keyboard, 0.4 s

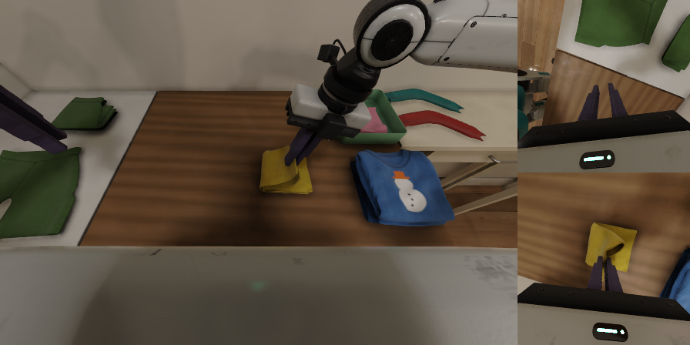R 79 332 240, -25 97 0, 97 25 -1, 7. L -386 245 222, 0 100 4, -49 -4 87, 22. Base. Head 0 58. Camera 423, 0 85 53, 100 0 0

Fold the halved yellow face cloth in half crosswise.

R> d16 f22 j3 x2
